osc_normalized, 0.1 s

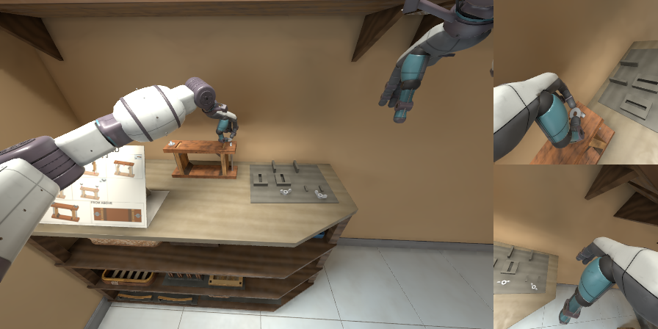R 738 -228 423, 0 0 -100, 98 -17 0, 119, tips 21 -14 152, 30 130 154, 6 130 155. L 872 283 198, 0 0 -100, -97 25 0, 11, tips 24 -35 133, 27 -78 135, 9 -55 81. Camera 228 23 546, 79 21 -58, 26 -97 0

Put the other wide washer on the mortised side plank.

[0.000, 0.000, 0.000, 0.000, 0.000, 0.000, -1.00, 0.000, 0.000, 0.000, 0.000, 0.000, 0.000, 0.000, 0.000, 0.000, 0.000, -0.011, -0.016, 0.000, 0.000, 0.000, 1.00, 0.000, 0.000, 0.000, 0.000, 0.000, 0.000, 0.000, 0.000, 0.000]
